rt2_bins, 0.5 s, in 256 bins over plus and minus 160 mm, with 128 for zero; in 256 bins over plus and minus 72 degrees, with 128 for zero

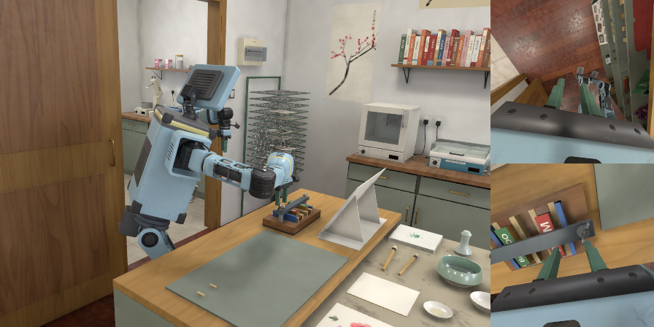R 455 -268 124, 0 0 -100, -85 -53 1, 47. L 342 307 240, 0 0 -100, 1 -100 0, 30. Base. Camera -266 -1772 742, 32 91 -26, 94 -32 4

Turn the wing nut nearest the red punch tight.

0 148 111 127 128 128 153 148 128 128 128 128 128 128 185 128 128 128
